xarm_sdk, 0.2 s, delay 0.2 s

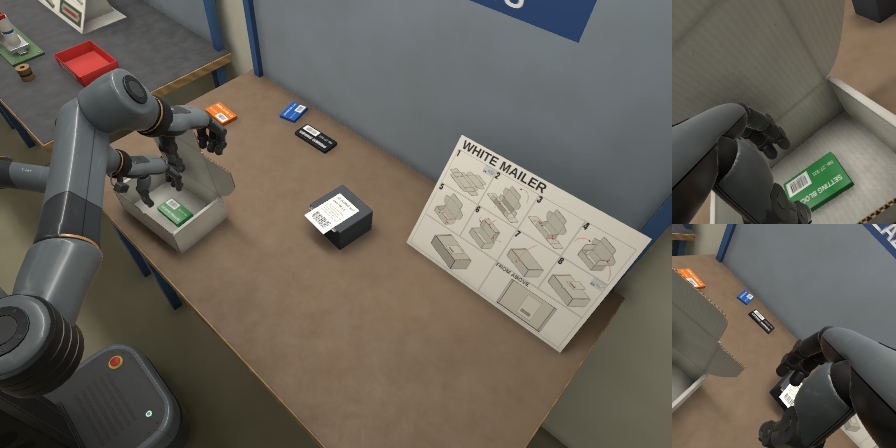R 526 -212 1211, 0 0 -100, 97 25 0, 52, tips 17 13 123, 27 81 125, 6 81 124, -16 81 121. L 498 6 950, 1 0 -100, -99 -10 -1, 61, tips 17 -8 124, 27 -85 124, 6 -86 124, -16 -86 121. Base. Camera 284 -877 1811, 42 46 -78, 74 -68 0
right.set_servo_cartesian([526.1, -211.6, 1211.3, 179.8, 0.3, 104.5])
right.set_gripper_position(461)
right.move_thumb(17.1, 12.8, 123.5)
right.move_index(26.7, 81.4, 125.1)
right.move_middle(5.6, 81.3, 124.5)
right.move_ring(-15.6, 81.1, 121.2)
left.set_servo_cartesian([498.4, 5.9, 949.8, -179.4, 0.0, -84.2])
left.set_gripper_position(543)
left.move_thumb(17.0, -7.7, 123.6)
left.move_index(27.1, -85.3, 124.5)
left.move_middle(5.6, -85.7, 124.5)
left.move_ring(-16.1, -85.7, 121.0)
base.move(0.0, 0.0, 0.0)

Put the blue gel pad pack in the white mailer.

right.set_servo_cartesian([526.7, -211.3, 1211.0, 179.8, 0.3, 104.5])
right.set_gripper_position(457)
right.move_thumb(17.2, 12.7, 123.5)
right.move_index(26.8, 81.1, 124.6)
right.move_middle(5.6, 81.1, 125.0)
right.move_ring(-15.6, 81.7, 121.1)
left.set_servo_cartesian([490.4, 5.3, 972.9, -179.5, 0.1, -84.2])
left.set_gripper_position(550)
left.move_thumb(17.0, -7.1, 123.5)
left.move_index(26.7, -85.3, 124.4)
left.move_middle(5.6, -86.2, 124.5)
left.move_ring(-16.5, -85.9, 121.0)
